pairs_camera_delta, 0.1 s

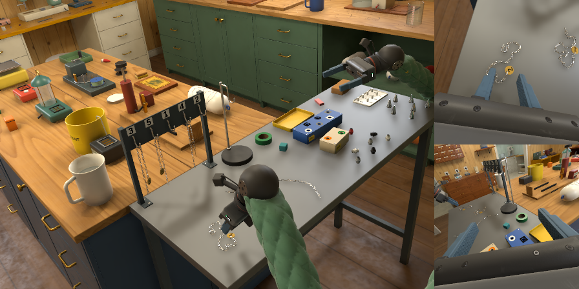R 397 -217 1391, -93 38 -3, -24 -51 83, 110. L 39 205 1062, -25 57 78, 70 -45 55, 39. Camera 799, -12 -84 -52

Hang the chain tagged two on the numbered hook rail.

R: position x=+0 y=+0 z=+0 rotation rx=+0.0 ry=+0.0 rz=+0.1 | L: position x=+18 y=+16 z=+3 rotation rx=-0.8 ry=+0.9 rz=-0.3
